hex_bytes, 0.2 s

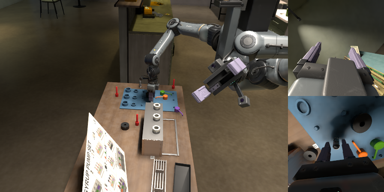R 83 911 1444, 0 100 0, 32 0 95, 38. L 168 258 476, -52 -22 -82, -58 80 16, 94. Base. Camera 1748, 2 53 85, 100 -3 0

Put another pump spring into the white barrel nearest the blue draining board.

7FE8047FF800800800D54800800800800800800000800800800
